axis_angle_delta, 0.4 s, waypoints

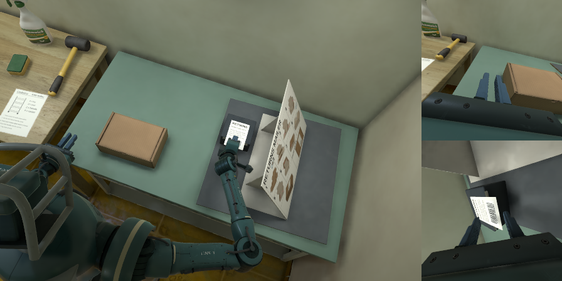R 576 -378 113, 76 -1 -65, -65 0 -76, 51. L 395 240 132, 97 -1 -25, -1 -100 -2, 14. Base. Camera 18 -396 1262, 43 9 -90, 29 -95 5

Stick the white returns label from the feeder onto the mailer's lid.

right position: 1.1 0.0 -0.8; rotation: -0.22 -0.97 -0.09 0.1
left rotation: 0.02 -0.61 0.79 0.1
base: 0.0 0.0 0.0
